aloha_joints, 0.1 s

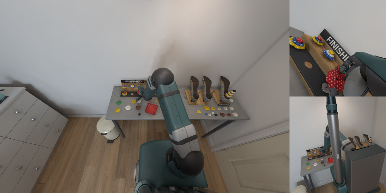R joints -20 54 106 -40 -1, 659 231 47, 38 12 -92, 86 33 40, 29, tips 17 17 107, 16 78 108, 7 44 68. Torso joints 657. Base. Camera 15 174 802, 61 1 -79, 1 -100 0
[-0.346, 0.936, 1.845, -0.694, -0.023, 0.30, 0.017, 0.017, 0.107, 0.016, 0.078, 0.108, 0.007, 0.044, 0.068, 0.657, 0.000, 0.000, 0.000]

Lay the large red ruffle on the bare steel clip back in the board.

[-0.350, 0.948, 1.834, -0.696, -0.024, 0.27, 0.016, 0.019, 0.106, 0.017, 0.075, 0.107, 0.007, 0.044, 0.067, 0.657, 0.000, 0.000, 0.000]
